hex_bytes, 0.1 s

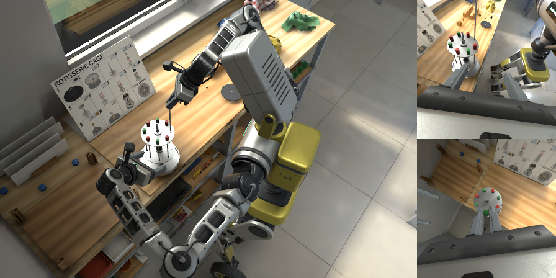R -73 894 784, -50 86 0, 0 0 100, 12. L -122 964 591, 43 57 69, 85 0 -53, 80. Base. Camera 1276, 5 81 58, 100 -7 0

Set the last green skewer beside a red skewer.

7E37FD8337F57FD7F8FEF80080080080080080045D800800800
